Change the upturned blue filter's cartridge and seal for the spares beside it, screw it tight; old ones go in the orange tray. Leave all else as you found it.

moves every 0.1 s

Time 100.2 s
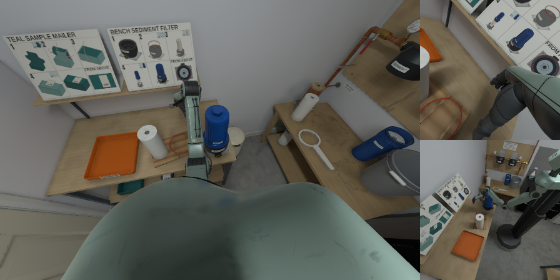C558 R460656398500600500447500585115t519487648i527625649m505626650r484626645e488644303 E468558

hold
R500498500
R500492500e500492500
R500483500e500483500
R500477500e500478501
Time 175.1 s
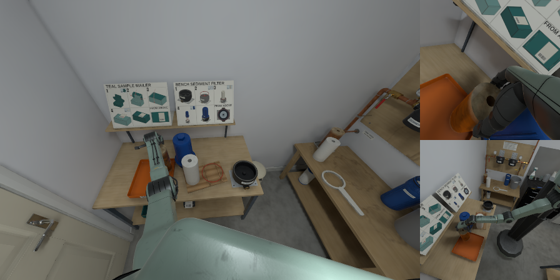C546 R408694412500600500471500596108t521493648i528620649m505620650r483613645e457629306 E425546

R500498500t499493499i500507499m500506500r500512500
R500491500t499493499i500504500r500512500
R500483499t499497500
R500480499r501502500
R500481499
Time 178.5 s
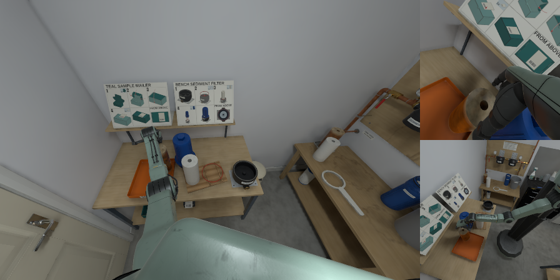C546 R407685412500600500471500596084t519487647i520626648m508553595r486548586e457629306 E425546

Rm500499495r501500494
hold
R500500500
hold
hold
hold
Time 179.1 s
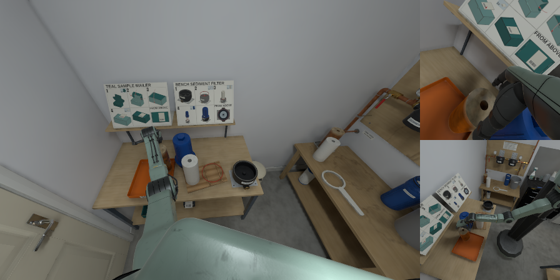C546 R407685412500600500471500596083t519487647i520625648m508552590r487548580e457629306 E425546

R508493497500501500500t500507502i500494502
R516486494500502500500t500511502i500490502
R524479489500502500500t500513501i500488501
R530475485500502500500t500512500i500489500
R535475482499502500500t500510500i500490500
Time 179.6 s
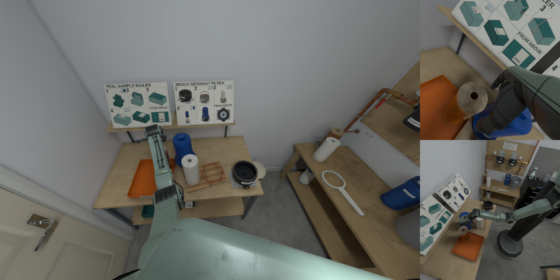C546 R419675406499600501474499597059t519502649i520610650m508552590r487548580e462637301 E425546

R537477481499503500500t500510500i500490500
R539483481499503499500t500509497i500490493
R541489481499503499500t500510490i500490488
R543496483499504500500t502510484i502491484
R545502484499504500500t502509483i502491487
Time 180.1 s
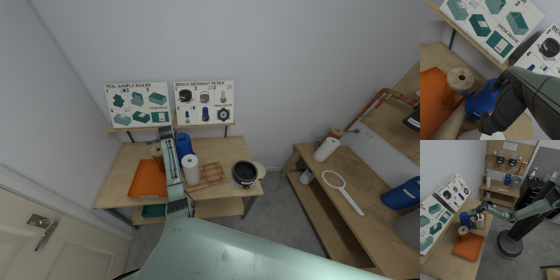C546 R441668396499600501480499598033t521519636i521592635m508552590r487548580e472647293 E425546

R545507486499504499500t502508489i502491492
R545510487499504499500t501508495i502491497
R545512489499505499500t500509499i501490500
R545514489499505500500t500508500i501490500
R544515490499505500500i501490500
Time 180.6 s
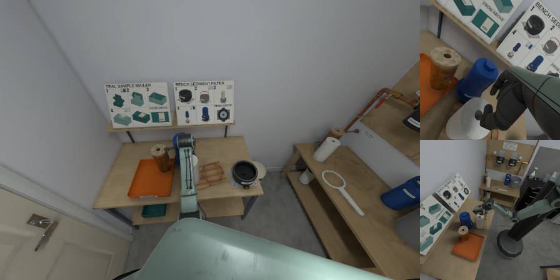C546 R466675390499600500489499599013t522532629i523577631m508552590r487548580e483654284 E425546

R544515490499505499500t501505500i501495500
R544515491500505499500t500507500i500495500
R544515491500505500500t500508500i500497500
R543514490500505500500t500499499i501496499m500500499r500500499
R543514490500505499500t501505496i502490495m500500497r500500497
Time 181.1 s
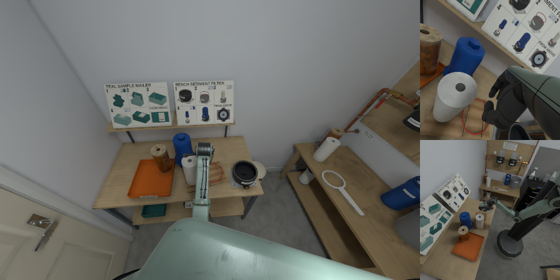C546 R491683385499600501498499600003t522538628i525569630m508552589r487548580e491659276 E425546

R544514491500506499500t500499500i500501500m500501500r499500500
R545513491499506500500t499502501i499503501r500500501
R544513491500505500500t499499501i499504502
R544515491500505499500t501507497i501494497m500500498r500501498
R544516490500506499500t500502500i500501500m500499500r500501500
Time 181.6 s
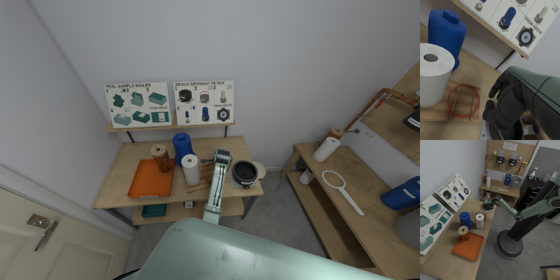C546 R516691380500600500509500600000t523543627i525566629m508553588r487549579e498661270 E425546

R543516491500505499500
R542518491500505500500i499504502r500500501
R542519491500505500500
R542520491500505499500
R541521492500505499500
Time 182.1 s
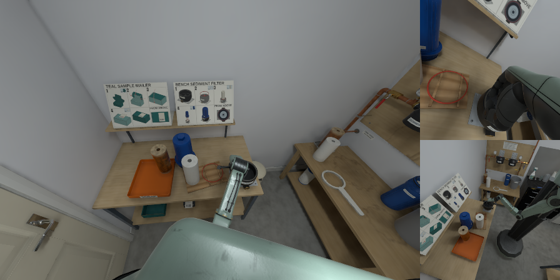C546 R539701375499600500518500598000t522542628i524570630m508552589r487549580e504661267 E425546

R540523492500505499500
R539524492500505499500
R537525492500504499500
R533526493501504499500
R524524495501503499500
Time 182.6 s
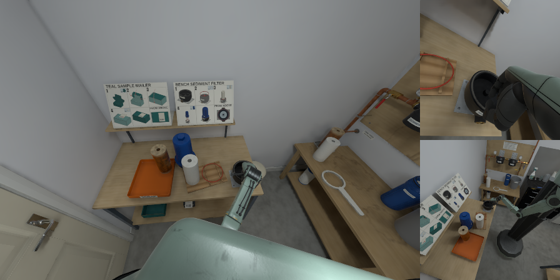C546 R559715371499600500526500597000t522542628i524570630m508552589r487549580e511660267 E425546

R513519497500502499500
R505511499
R502504500
hold
hold
hold
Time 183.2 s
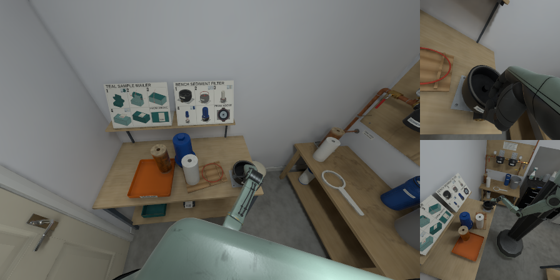C546 R562719371500600500527500596000t522542628i524570630m508552589r487549580e512659268 E425546

R500507500
R500514499
R500517499
R500516500
R500512500
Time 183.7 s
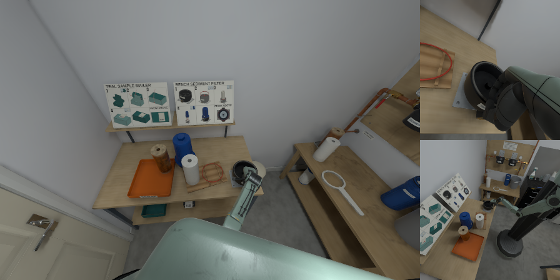C546 R562726371500600500527500596000t522542628i524570630m508552589r487549580e513659268 E425546

R500508500
R500504500
hold
Rt500500501
Rt500501501i500499500
Rt500504501i500495500
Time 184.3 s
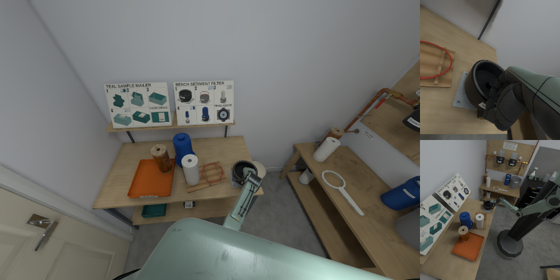C546 R562728371500600500527500596000t522544628i524570630m508552589r487549580e513659269 E425546

hold
Rt500503501i500495500
Rt500503501i500499500
Ri500500499
Rt501500500i501498499
Rt501501499i501495498m500500498r500500498
Rt501503498i501493497m500499496r500500496
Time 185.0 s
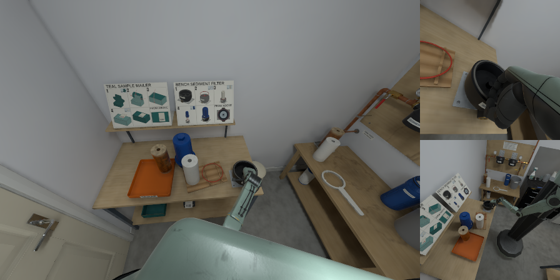C546 R562728371500600500527500596000t522546628i525566631m508552589r487549579e513659269 E425546

Rt501504498
Rt501505498m500500496r500500497
Rm500500496r500500497
Rm500500496r500500497
Rm500500496r500500497
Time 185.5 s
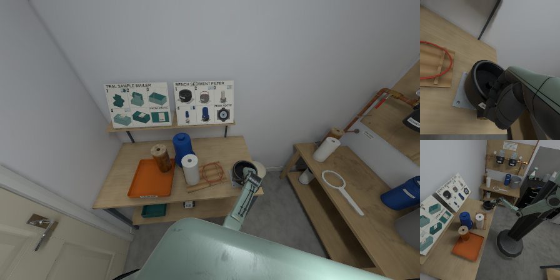C546 R562728371500600500527500596000t522546628i525565631m508551582r487549573e513659269 E425546

R499502499m500500496r500501497
hold
R499501499m500501497r500501497
hold
R500500499r500501498
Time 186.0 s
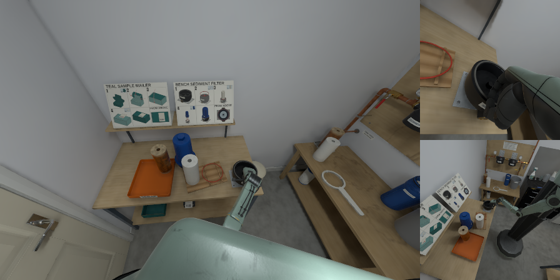C546 R562728371500600500527500596000t522546628i525565631m508552577r487550569e513659268 E425546

Rm500502498r500501498
R500499500
R500498500
R500496500
R500493500
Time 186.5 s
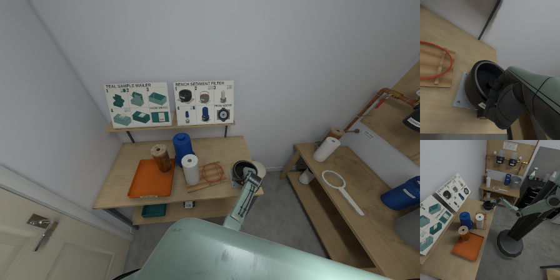C546 R562727371500600500527500596000t522546628i525565631m508554575r487551567e513659268 E425546

R500490500
R500487500
R500484500
R500479500
R500473500
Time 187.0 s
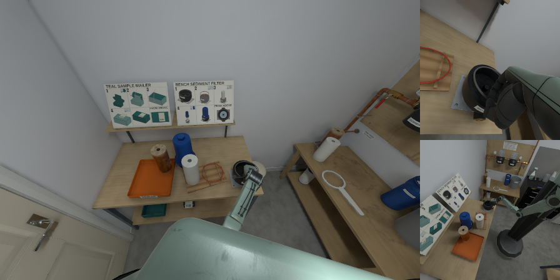C546 R562719371500600500527500596000t522546628i525565631m508554575r487551567e512660267 E425546

R500467500
R500462500
R500458500
R500456500
R500456500
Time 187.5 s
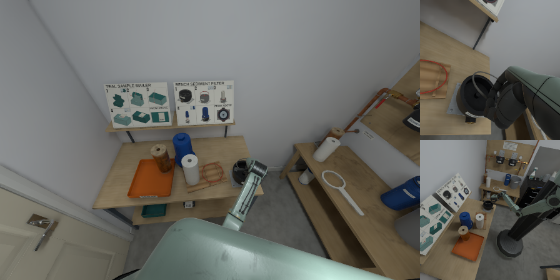C546 R562697371501600500527499596000t522547628i525565631m508554575r487551567e513659269 E425546

R501458500
R501463500
R500468500
R500478500
R500486501
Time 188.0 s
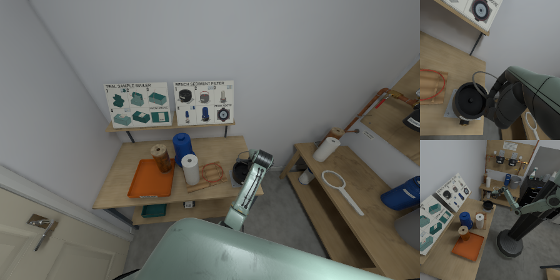C546 R562679371501600500527500596000t522547628i525565631m508554575r487551567e516656273 E425546

R500493500
hold
hold
R490501500500499501500
R478501499500498501500
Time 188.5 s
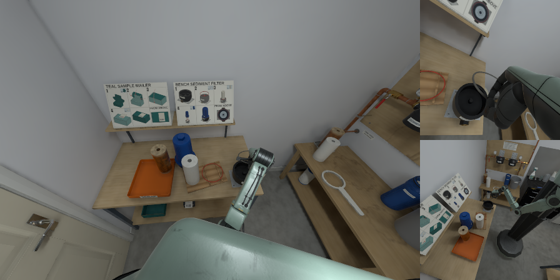C546 R560677371500600500527500596000t522547628i525565631m508554575r487551567e516656274 E425546

R465500497500496500500
R455497496500495499500
R452491494500495500500
R453484493500494501500
R459473493500494501500
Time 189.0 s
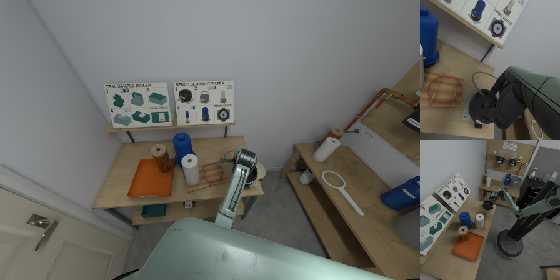C546 R537673368500600500518500598000t522547628i525565631m508554575r487551567e507660269 E425546

R465465493499495500500
R466462498499495500500
R463464503500494501500
R459469507499493501500
R455476508499493501500
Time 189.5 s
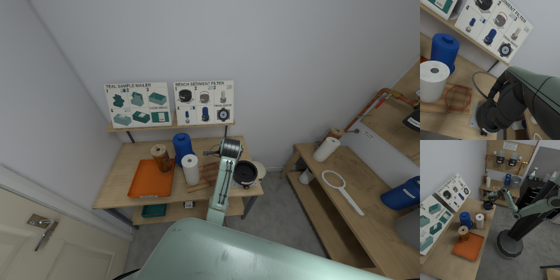C546 R516655367501600500507500600000t522547628i525565631m508554575r487551567e502657277 E425546

R452483508500492501500
R450489506500492501500
R448494502500492501500
R448498499500492501500
R448502496500492500500
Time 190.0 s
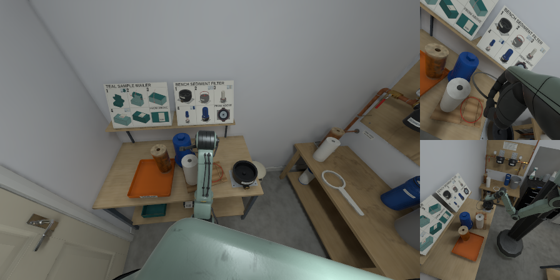C546 R488650369500600500492500600000t522547628i525565631m508554575r487551567e492656282 E425546

R449505494500492500500
R450508491500492501500
R451510489500492501500
R451512488500492501500
R452514487500492501500
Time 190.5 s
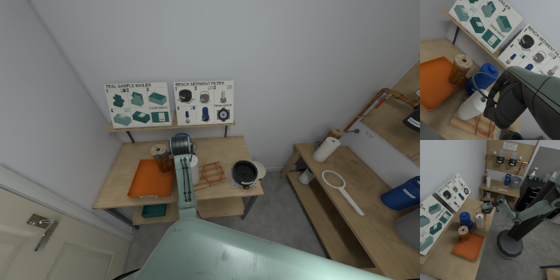C546 R461654364501600500478500597000t522547628i525565631m508554575r487551567e482658276 E425546

R452516486500492501500
R453517486500493501500
R454517486500493501500
R454518486500492501500t500505498i501494496r500501500
R454521486500492500500
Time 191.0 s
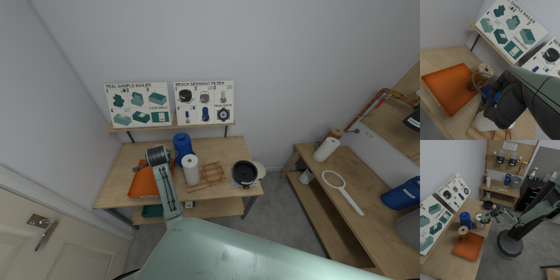C546 R434664356500600500464500593000t522547628i525565631m508554575r487551567e475661269 E425546

R454522487500493501500
R455523489500494501500
R456525491501494501500
R458529496501494501500
R461532501500494501500
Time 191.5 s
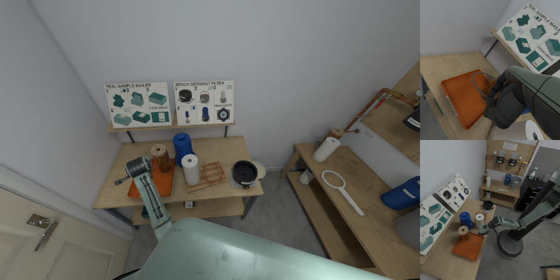C546 R410678351501600500452500588000t522547628i525565631m508554575r487552567e469661264 E425546

R466535510500496501500
R473538518501497501500
R482538524
R490536527
R495529522
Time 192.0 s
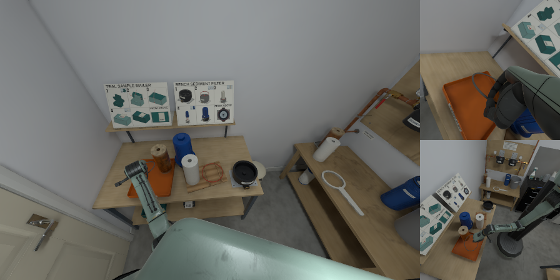C546 R396698360501600499448501585000t522547628i525565631m508554575r487552567e464658269 E425546

R497522513501500501500
R499512506
hold
hold
hold
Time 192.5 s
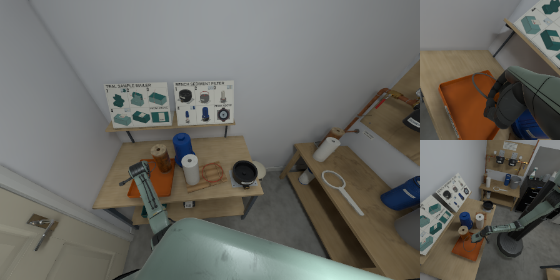C546 R395704364500600500448500585000t522547628i525565631m508554575r487552567e464657271 E425546

hold
hold
hold
R500500501
hold
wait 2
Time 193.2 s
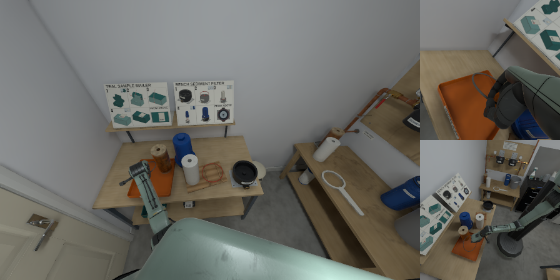C546 R395704364500600500448500585000t522547628i525565631m508554575r487552567e463657271 E425546

R499511501
R497523502
R495535503
R494543505
R494547505
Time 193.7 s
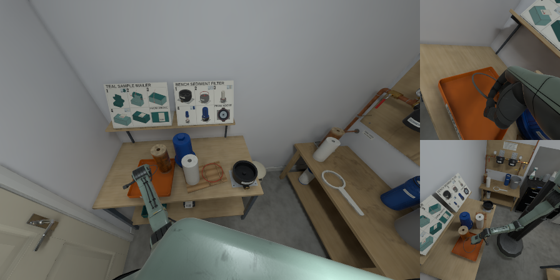C546 R393719366500600499448501585000t522547628i525565631m508554575r487552567e462656272 E425546

R494545505
R496536503
R497527501
R500524496
R503524492
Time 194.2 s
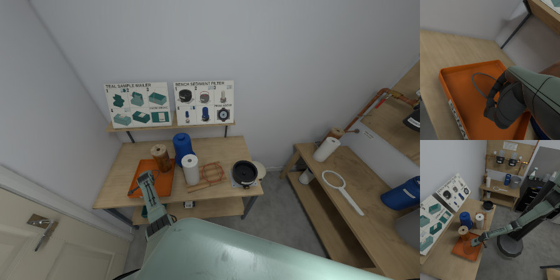C546 R391738367500600500448501585000t522547628i525565631m508554575r487552567e458652277 E425546

R504526491
R504527493
R503526495
R501521497
R500512499
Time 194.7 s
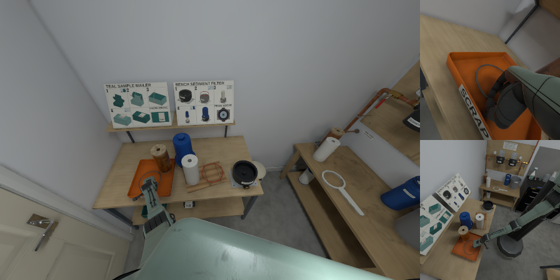C546 R393752363500600500448500585000t522547628i525565631m508554575r487552567e455649281 E425546

R500504500
hold
R501500499
hold
hold
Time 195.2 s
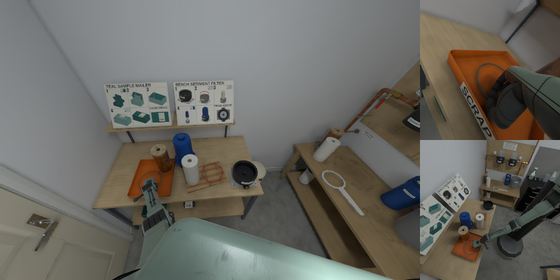C546 R393753363500600500448500585000t522547628i525565631m508554575r487552567e455649281 E425546

Rt500504498i501495497
Rt500501499i500498499
R500499500t500499500i500501500
hold
Rt500499500i500502500
Rt500498500
Rt500496500i499504500m500500501r500499501
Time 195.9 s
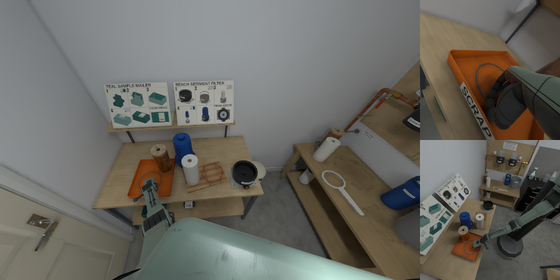C546 R393753363500600500448500585000t522545628i525567631m508554575r487552567e455649281 E425546

Rt500494500i499506500m500499506r500498506
Rt500496500m500497509r500497508
Rm500498509r500497508
Rm500500507r500499506
Rt500499501m500500503r500500504
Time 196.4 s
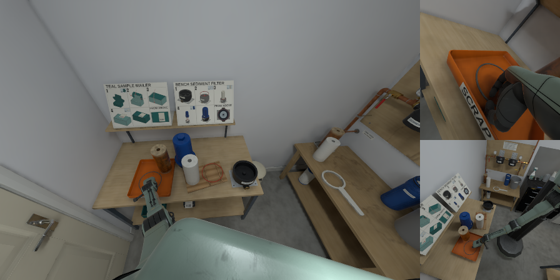C546 R393753363500600500448500585003t522540628i524573631m508552586r487548577e455649281 E425546

Rm500500503
Rt501498501
R500499500r500500501
R500495500m500501501
R500490499
R500481499
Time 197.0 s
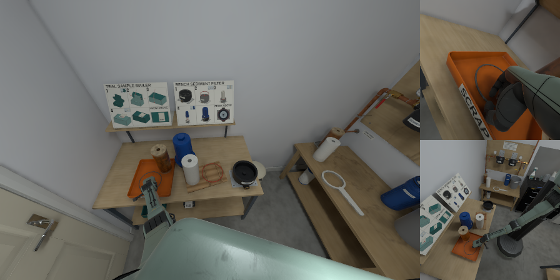C546 R393751363500600500448500585004t523539629i524573631m508552589r487549580e456650279 E425546

R500473500
R500473500t500501500
R500478500
R500486500
hold
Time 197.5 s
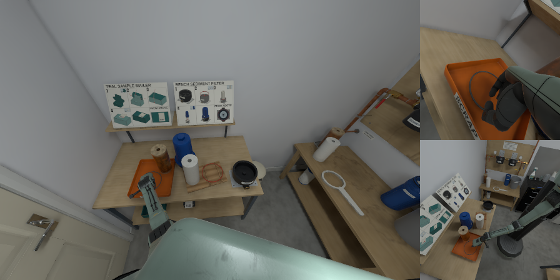C546 R393739363500600500448500585004t523539629i524573631m508553589r487549580e461655273 E425546

R500499501
hold
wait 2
Ri500501501
Rt500493508i499509510m499500510
Rt500480517i499526518m498509532
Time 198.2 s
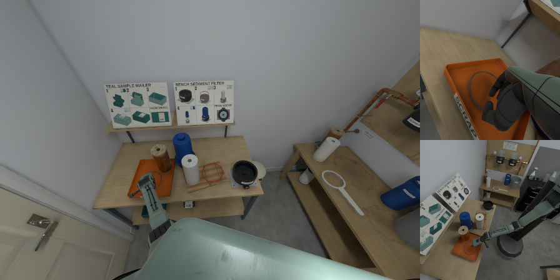C546 R393739363500600500448500585007t523538631i523576634m508552592r487549580e461655273 E425546

Rt499461519i503542517m497536553
Rt500458510i504541507m500562547
Rt498470501i507523499m502556525
Rt497486498i505508498m503538506
Rt497494498m501518500
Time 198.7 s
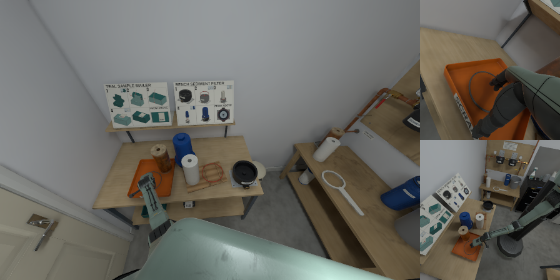C546 R393739363500600500448500585111t521490648i529621650m508617650r487549580e461655273 E425546

hold
Rt500499500
Rt500499500
hold
hold
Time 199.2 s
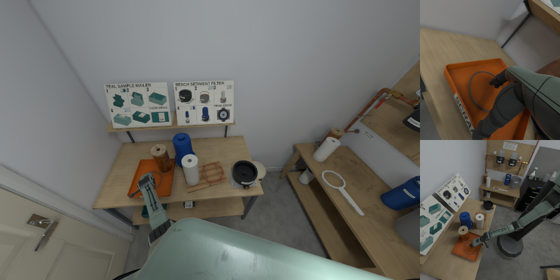C546 R393739363500600500448500585115t519487647i530623650m508626650r487549580e461655273 E425546

R508494499t500507501i501498500m500497500
R517487499500501500500t500511501i501495500m500494500
R528484495500502500500t500513501i500492500m500491500
R537484491500503500500t500511500i500495498m500489500
R542488488500503500500t500511500m500489500
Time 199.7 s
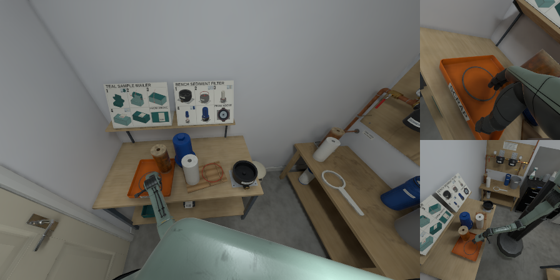C546 R407731361500600501451499587091t520503649i530611651m508614650r487549580e469661265 E425546

R543491486499503500500t500511500i500496499m500489500
R543493484499503499500t500511500i500493500m500489500
R542495483500503499500t500511500i500490500m500489500
R543496482500503500500t500510500i500490500m500489500
R544497482499504500500t500509500i500490500m500489500
